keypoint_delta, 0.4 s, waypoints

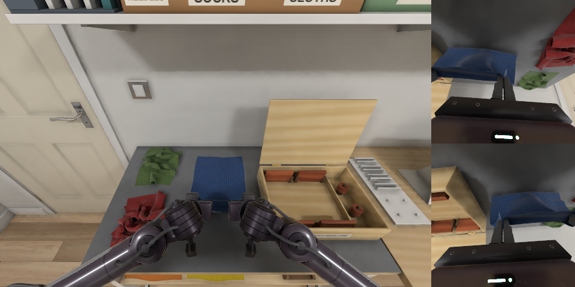R 92 548 305, 0 78 62, -100 0 0, 2. L -65 548 307, 1 79 62, -100 0 1, 2. Base. Head 0 42. Camera 1499, 0 67 74, 100 0 0

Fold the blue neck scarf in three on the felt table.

R500473533496488514505489514 L499473533505488514496488514 B500500500
